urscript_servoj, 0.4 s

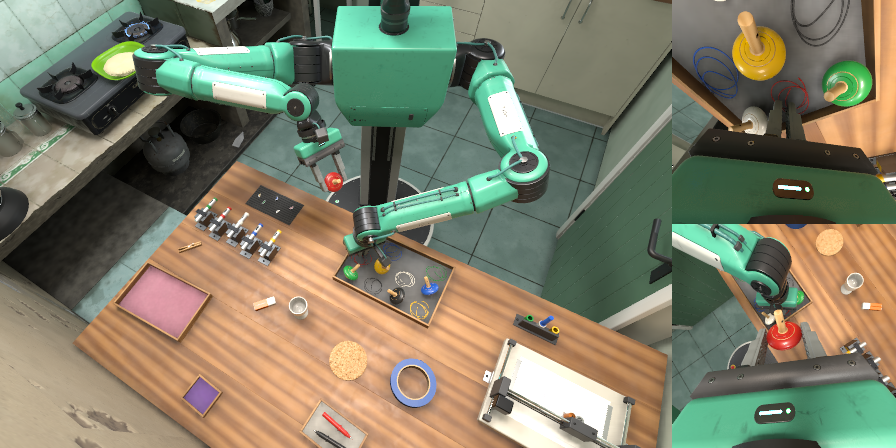R joints 121 56 -102 138 -92 62 -133, 453 -137 278, 42 35 -84, 64 -77 0, 48. L joints 92 10 -110 92 100 -68 -75, 516 -58 21, -13 -7 -99, 45 -89 0, 7. Torso joints 646. Base. Camera 1038 -45 1035, -52 -8 -85, -9 100 -5
servoj([2.1197, 0.9715, -1.7821, 2.4130, -1.5993, 1.0868, -2.3218]) # right
rq_move(143) # right
servoj([1.6055, 0.1707, -1.9178, 1.6039, 1.7412, -1.1832, -1.3081]) # left
rq_move(239) # left
set_torso([0.646])
set_base([0.000, 0.000, 0.0000])

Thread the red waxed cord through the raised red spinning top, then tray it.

servoj([2.1110, 0.9720, -1.7888, 2.4138, -1.6127, 1.0811, -2.3200]) # right
rq_move(165) # right
servoj([1.5903, 0.1635, -1.9311, 1.5893, 1.7331, -1.1698, -1.3147]) # left
rq_move(245) # left
set_torso([0.649])
